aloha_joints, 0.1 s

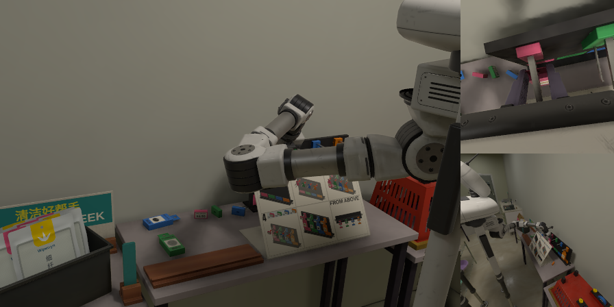R joints -40 76 86 114 127 82 -55, 777 -168 179, 49 -15 -86, -30 -95 -1, 31. Torso joints 631. Base. Camera -145 892 702, 68 -65 -34, -68 -73 4
[-0.691, 1.320, 1.499, 1.996, 2.219, 1.434, -0.965, 0.28, 0.631, 0.000, 0.000, 0.000]

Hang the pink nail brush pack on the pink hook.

[-0.691, 1.321, 1.499, 1.996, 2.219, 1.434, -0.966, 0.43, 0.631, 0.000, 0.000, 0.000]
